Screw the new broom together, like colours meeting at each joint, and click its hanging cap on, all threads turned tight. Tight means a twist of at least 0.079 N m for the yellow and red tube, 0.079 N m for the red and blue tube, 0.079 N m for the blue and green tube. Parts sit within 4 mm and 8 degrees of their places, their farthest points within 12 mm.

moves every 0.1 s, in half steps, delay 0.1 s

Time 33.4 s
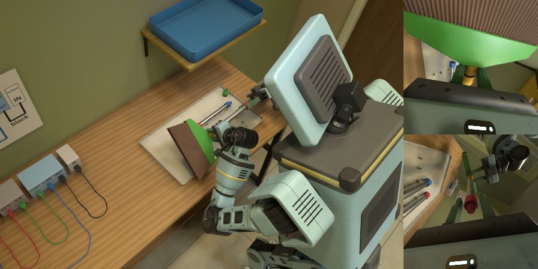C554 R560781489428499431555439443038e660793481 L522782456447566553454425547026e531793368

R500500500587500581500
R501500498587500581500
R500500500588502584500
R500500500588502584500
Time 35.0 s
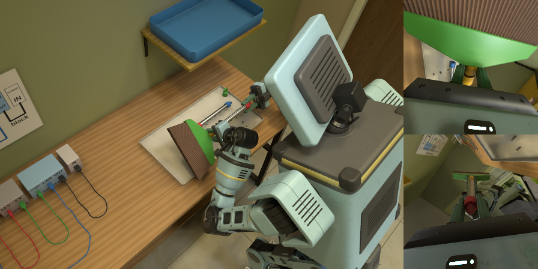C554 R560781489428500431540581457026e654796474 L522782456447566553454425547026e531793368

R500498500413498419500
R501500498412498416500
R501500498412498418500
R501500498413498419500
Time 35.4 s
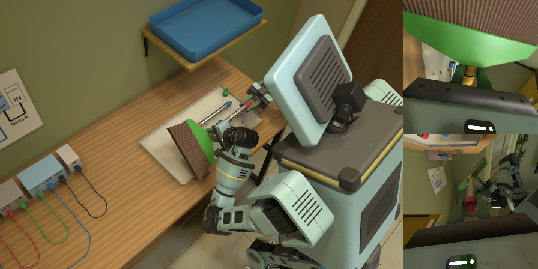C554 R560781489428500431569509428026e657794478 L522782456447566553454425547026e531793368

R500500500413498419500
R500500500412498418500
R500500500412498418500e521482526 L500500500500502500500
R501500498412498418500
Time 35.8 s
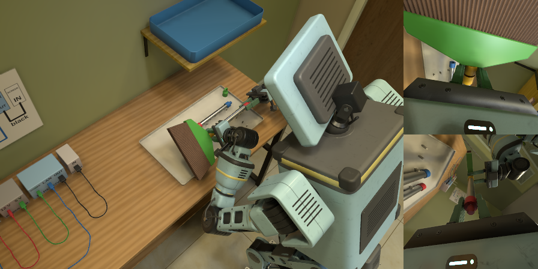C554 R560781489428500431543421456026e662791483 L522782456447566553454425547026e531793368

R501500498412498418500
R500498500412498418500
R500498500413498419500
R500500500413498419500
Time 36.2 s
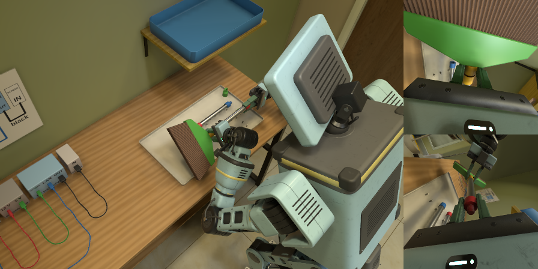C554 R560781489428500431484403516026e666787488 L522782456447566553454425547026e531793368

R502500501412498418500
R500500500412498418500e515472528
R500500500412500418500
R500500500412500418500
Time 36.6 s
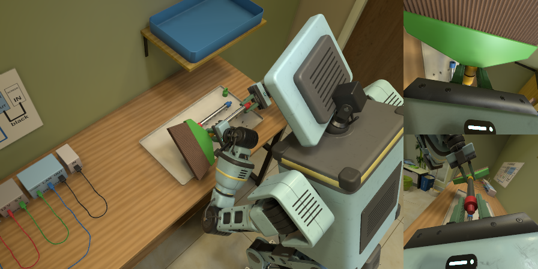C554 R560781489428500431438456565026e669782494 L522782456447566553454425547026e531793368

R500500500413498419500
R500500500413498419500
R501502498412498418500e511468528
R503500499413498419500
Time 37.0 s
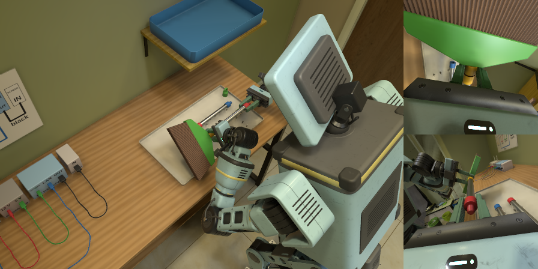C554 R559781489428499431437541566026e671776499 L522782456447566553454425547026e531793368

R503500499425498427500
R500500500443498444512
R500502500487498489500
R502500501537498534500
